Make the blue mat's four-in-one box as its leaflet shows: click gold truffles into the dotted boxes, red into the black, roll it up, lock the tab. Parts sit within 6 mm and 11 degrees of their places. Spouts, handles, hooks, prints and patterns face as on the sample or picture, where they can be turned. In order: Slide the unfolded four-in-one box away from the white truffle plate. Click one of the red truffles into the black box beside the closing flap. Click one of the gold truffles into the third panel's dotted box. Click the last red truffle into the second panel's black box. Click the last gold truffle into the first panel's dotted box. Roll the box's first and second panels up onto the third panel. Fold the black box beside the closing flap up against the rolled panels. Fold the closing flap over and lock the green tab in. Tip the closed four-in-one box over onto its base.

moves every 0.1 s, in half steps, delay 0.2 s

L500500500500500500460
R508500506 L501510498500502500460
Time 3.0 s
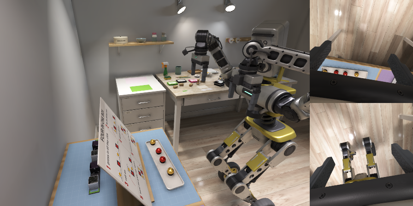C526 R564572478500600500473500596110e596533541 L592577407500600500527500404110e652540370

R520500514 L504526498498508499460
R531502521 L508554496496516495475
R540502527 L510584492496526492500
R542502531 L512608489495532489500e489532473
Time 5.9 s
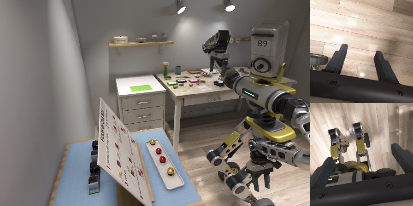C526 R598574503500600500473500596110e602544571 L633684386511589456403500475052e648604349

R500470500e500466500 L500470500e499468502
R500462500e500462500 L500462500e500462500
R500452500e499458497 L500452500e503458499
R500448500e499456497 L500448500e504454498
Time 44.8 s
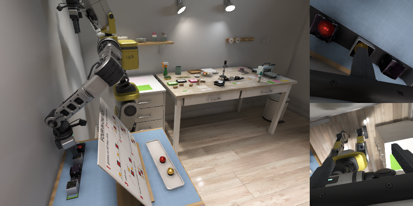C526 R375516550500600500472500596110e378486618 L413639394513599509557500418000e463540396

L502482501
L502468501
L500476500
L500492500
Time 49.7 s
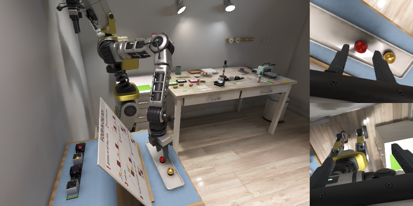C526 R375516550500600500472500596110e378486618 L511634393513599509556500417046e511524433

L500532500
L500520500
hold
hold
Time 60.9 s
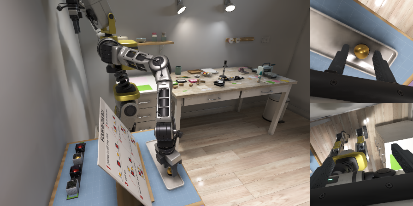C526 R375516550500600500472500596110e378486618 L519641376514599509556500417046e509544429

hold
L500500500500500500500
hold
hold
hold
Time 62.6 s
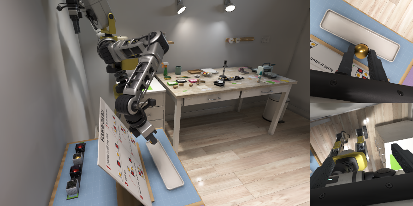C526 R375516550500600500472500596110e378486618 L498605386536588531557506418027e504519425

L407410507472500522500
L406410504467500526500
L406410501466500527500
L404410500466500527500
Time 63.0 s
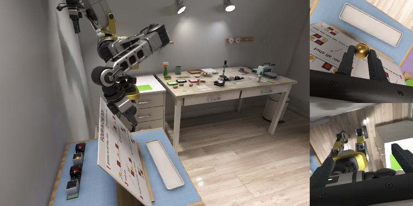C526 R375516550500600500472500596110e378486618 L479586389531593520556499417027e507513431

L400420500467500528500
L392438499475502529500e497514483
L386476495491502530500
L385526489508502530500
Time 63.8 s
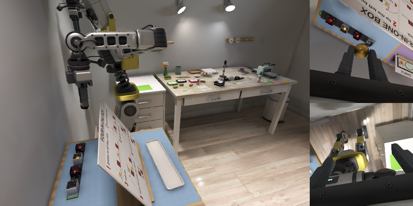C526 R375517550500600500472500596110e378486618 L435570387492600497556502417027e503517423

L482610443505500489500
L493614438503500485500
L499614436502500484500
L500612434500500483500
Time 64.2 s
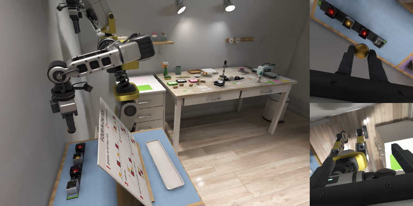C526 R375516550500600500472500596110e378486618 L425592378493600506556509418027e490522409

L501610437500500483500
L501608437503500482500
L501598447500500486500
L503582465500500490500
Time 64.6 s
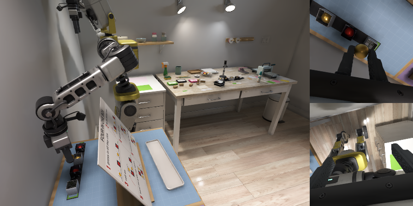C526 R375516550500600500472500596110e378486618 L424616365505600508557504418027e474531399

L504558481
L503538492
L501522498498500499500
L503510500
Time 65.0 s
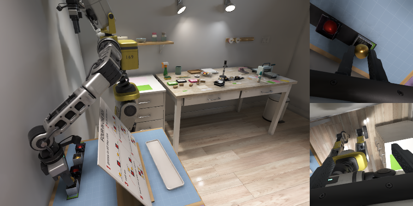C526 R375516550500600500472500596110e378486618 L424633357512599510557501418027e460541395

hold
hold
hold
L499494502
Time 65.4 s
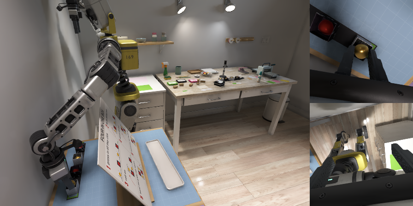C526 R375516550500600500472500596110e378486618 L424636356513599509557500418027e458543395

L498490503
L498496503
L499506502
L499508502
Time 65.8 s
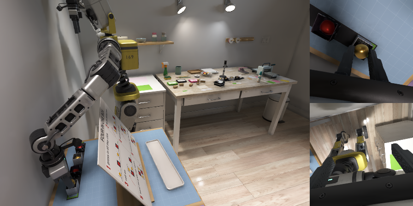C526 R375516550500600500472500596110e378486618 L424635357513599509557500418027e459542395

hold
hold
L502500501500500500506
hold
L500500500
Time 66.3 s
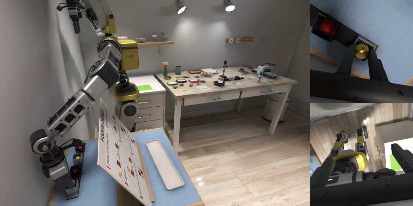C526 R375516550500600500472500596110e378486618 L423636357513599509557500418028e459542395

hold
hold
hold
L500500500500500500467
hold
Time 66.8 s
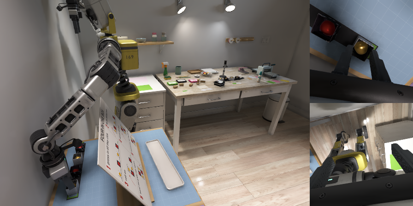C526 R375516550500600500472500596110e378486618 L424636357513599509557500418034e459542395

hold
hold
L500504500
L502512501
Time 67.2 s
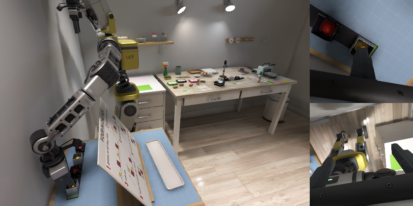C526 R375516550500600500472500596110e378486618 L424636357513599509557500418000e459542395

L502516501
L503516500
L501512498
hold
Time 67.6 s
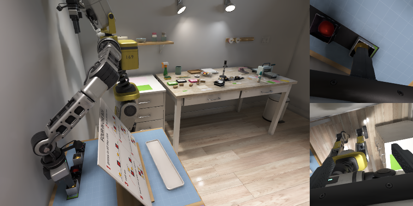C526 R375516550500600500472500596110e378486618 L424638357513599509557500418000e458543395

L501498498
L501478498
L500468500
L502478501
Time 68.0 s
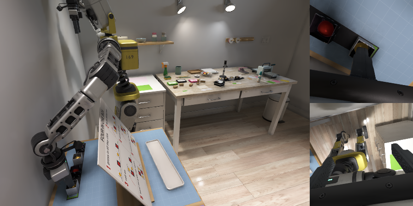C526 R375517550500600500472500596110e378486618 L424638357513599509557500418000e458544395

hold
hold
hold
hold
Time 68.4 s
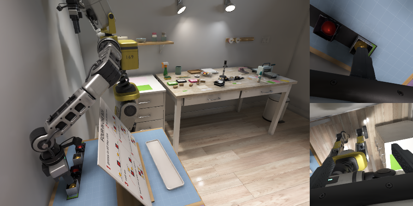C526 R375516550500600500472500596110e378486618 L424634357513599509557500418000e460541395

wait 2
Le498496499
hold
Le498496499
L500500500e498496499
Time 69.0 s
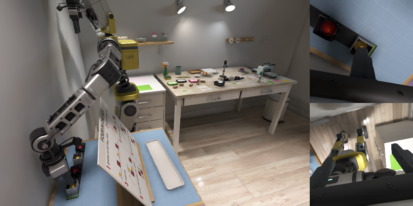C526 R375516550500600500471500596110e378486618 L424634357513599509557500418000e460541395

Le498496499
Le498496499
hold
hold
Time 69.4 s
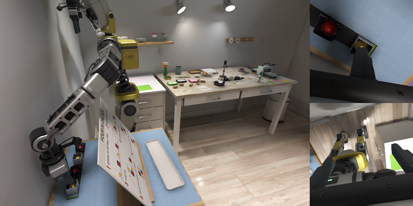C526 R375516550500600500472500596110e378486618 L424634357513599509557500418000e459541395

hold
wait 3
Le497494498
hold
hold
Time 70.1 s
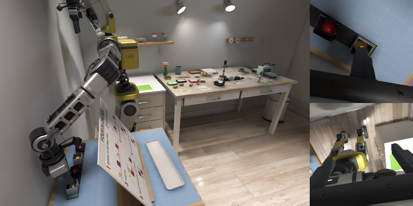C526 R375517550500600500472500596110e378486618 L424634357513599509557500418000e459540395

Le498498499
Le498496499
Le498496499
Le498496499
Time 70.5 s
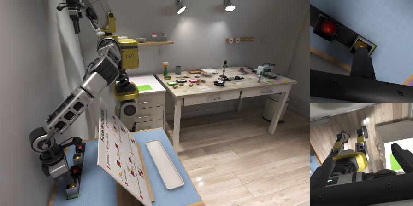C526 R375516550500600500472500596110e378485618 L424634357513599509557500418000e458539395

Le497494498
hold
hold
hold
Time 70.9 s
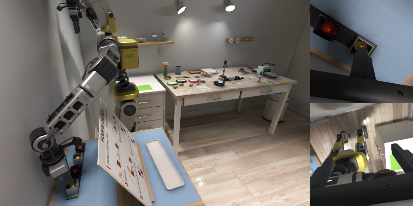C526 R375516550500600500472500596110e378485618 L424634357513599509557500418000e458539395

L500500500500506500500
L501500498500514500500
L501500496500524503500
L502498494502530504500
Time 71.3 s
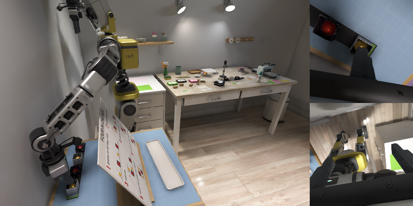C526 R375517550500600500472500596110e378485618 L424634357513599509556500417000e457538395

L503498492502534504500
L503500492500536503500
L502500494500538503500
L502498494500538503500
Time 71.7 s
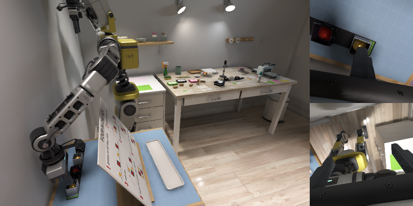C526 R375516550500600500472500596110e378485618 L424634356512599507537502407000e458538395

L503498492500538503500
L505500493502536504500
L502500494502536504500
L502498494500536503500
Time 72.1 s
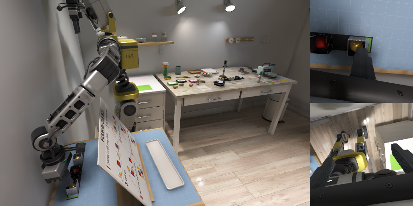C526 R375516550500600500472500596110e378485618 L425634355512599504510503401000e459538395

L502498494500538503500
L502500494502538504500
L502500494502538504500
L502498494500536503500
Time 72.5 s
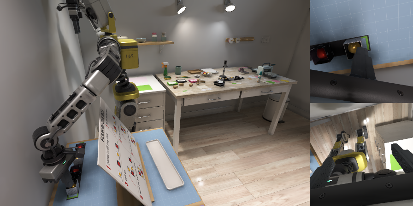C526 R375516550500600500472500596110e378485618 L425634353510599502482504402000e460538395

L502498494500536503500
L502500494502538504500
L502500494502538504500
L502498494500536503500
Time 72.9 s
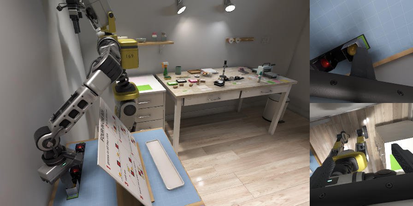C526 R375516550500600500472500596110e378485618 L426633352508600500456504410000e461538396

L502498494500536503500
L502500494500538503500
L502500494502538504500
L502498494502536504500
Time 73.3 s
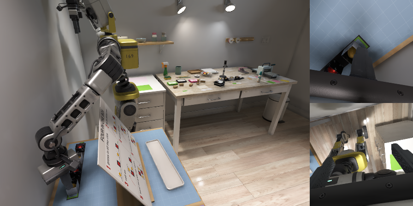C526 R375516550500600500472500596110e378485618 L426633351506600500433503426000e462538396

L500498493500536503500
L499498494500538503500
L501500496502536504500
L503500495502534504500
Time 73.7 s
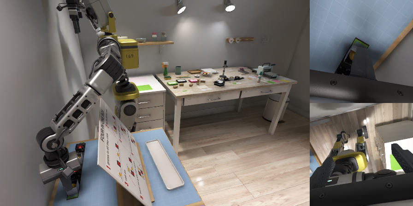C526 R375516550500600500472500596110e378485618 L426633349503600499415502447000e463538396

L502500497500526503500
L501502498500518500500
L500522500500508500500
L499542502
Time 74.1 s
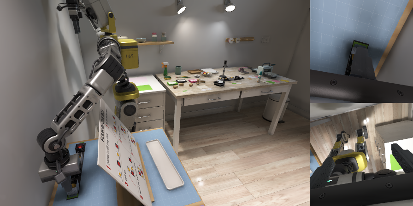C526 R375516550500600500472500596110e378485618 L427633348500600500405500469000e463538396

L499544504
L497534508
L498512513
L493492520
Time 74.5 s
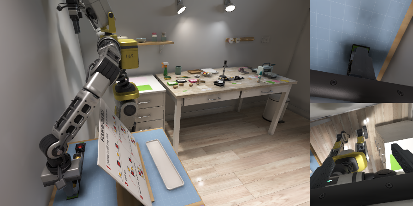C526 R375516550500600500472500596110e378485618 L426640349500600500404500473000e459540395

L493478524
L491474530
L489476536
L487482542
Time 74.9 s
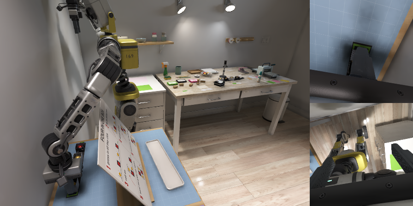C526 R375516550500600500472500596110e378485618 L425639353500600500404500473000e461539396

L487490545
L487496545
L491498533504500501500
L495494521510500503500
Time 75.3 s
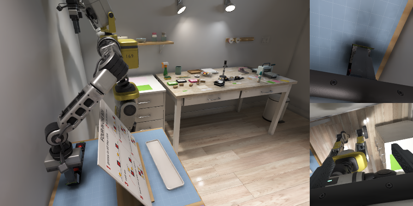C526 R375516550500600500472500596110e378485618 L423635361500600500404500473000e467536397

L497480510518500506500
L498468506524500507500e508504503
L499476504518500506500
hold
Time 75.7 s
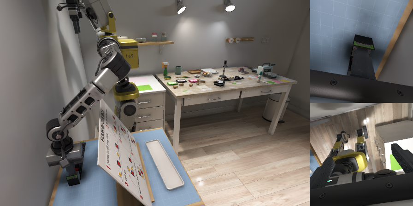C526 R375516550500600500472500596110e378485618 L421633367498600507404500473000e469536397

hold
hold
L498504503509500501540
L496510509517502504540
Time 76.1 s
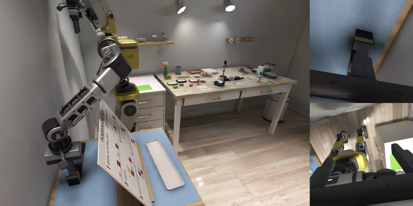C526 R375516550500600500472500596110e378486618 L421630367496599515404500473000e470536398

L497518515525502506537
L495526521531500508500
L493538520526500509500
L493548520520500507500
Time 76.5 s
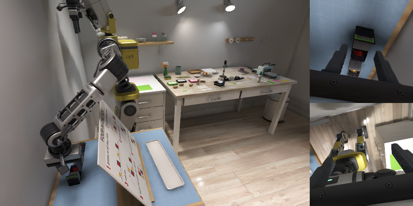C526 R375516550500600500472500596110e378486618 L421632369494596526404501473052e466538397

L496546517514500505500
L496536512508500503500
L498520506
hold
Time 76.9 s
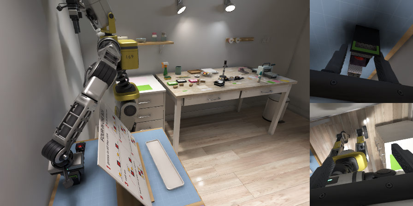C526 R375516550500600500472500596110e378486618 L419641373489590541404500474052e456543395

hold
hold
L501500498500500500481
hold
L500500500
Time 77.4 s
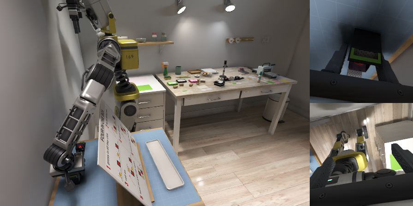C526 R375516550500600500472500596110e378486618 L419644374488590542404500473052e454545395

hold
L502498501495500497500
L500496503483500493500
L502492504468500490500
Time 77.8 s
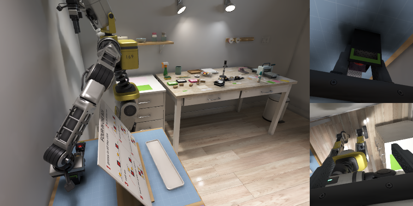C526 R375516550500600500472500596110e378486618 L419644374488590542404500473036e454545395

L501490506457500489500
L498488506450500487500
L497488508449500486500
L496488509446500486500
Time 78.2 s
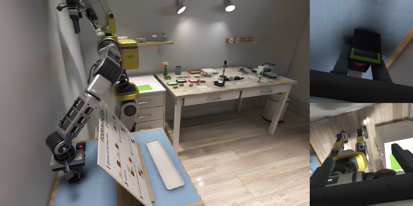C526 R375517550500600500472500596110e378486618 L420642374495597522404501473036e463539396

L496490509446500486500
L496492509447500484500
L495492511447500484500
L496494512447500484500
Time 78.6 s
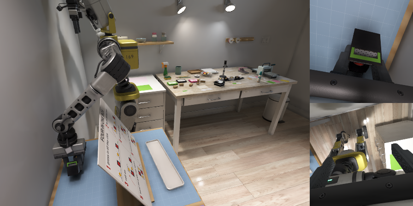C526 R375517550500600500472500596110e378486618 L419639377505599484404500473036e468537397

L496496512447500484500
L496498512447500484500e421536490
L495500514447500484500
L496502512453500486500
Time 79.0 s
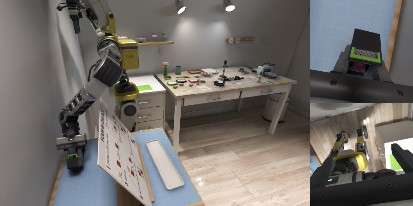C526 R375516550500600500472500596110e378486618 L418637379515584447404500473036e460541395

L499502509464500489500
L501502506477500494500
hold
hold
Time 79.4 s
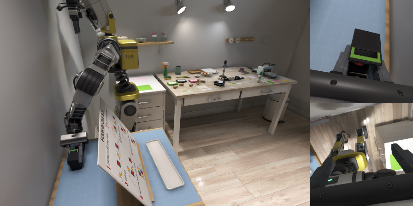C526 R375516550500600500472500596110e378486618 L417637382521560422404500473036e443550396

L501504498501500498500
hold
hold
L500500500500500500500
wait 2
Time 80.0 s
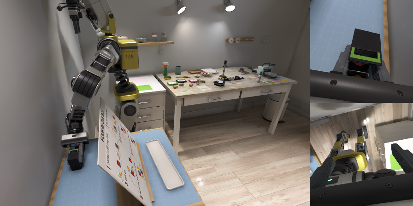C526 R375517550500600500472500596110e378486618 L417637382522556420403500474036e441552396

hold
L501500498500500500516
hold
hold
hold
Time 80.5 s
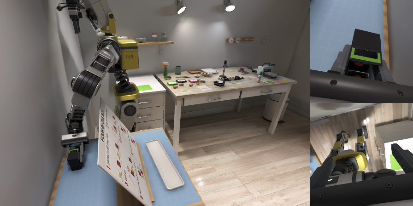C526 R375516550500600500472500596110e378486618 L417637382521556420403499474052e441552396

L498500506
L496500519501498498500
L490498542
L482494570
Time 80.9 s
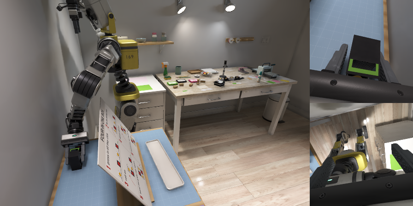C526 R375516550500600500472500596110e378486618 L416637383522556420404500474052e440552396

L476494589
L474498592
L476508586498500499500
L481524575496500499500e439548537
